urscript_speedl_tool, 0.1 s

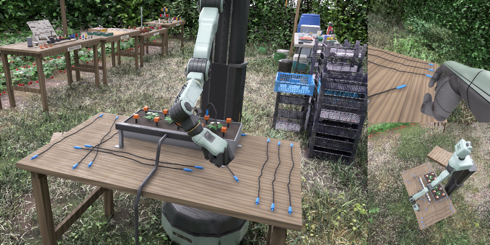R 156 624 1115, 18 96 23, 83 -2 -55, 10, tips 22 36 129, 24 77 131, 8 52 89, -13 49 79. Base. Camera 1507, 1 38 93, 100 -3 0

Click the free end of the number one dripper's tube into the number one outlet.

speedl(in_tool([-0.006, 0.001, 0.010, 0.00, 0.00, 0.00]), a=5)
rq_move(233)
set_thumb([0.000, 0.000, 0.000])
set_index([0.000, 0.000, 0.000])
set_middle([0.000, 0.000, 0.000])
set_ring([0.000, 0.000, 0.000])
set_base([0.000, 0.000, 0.00])
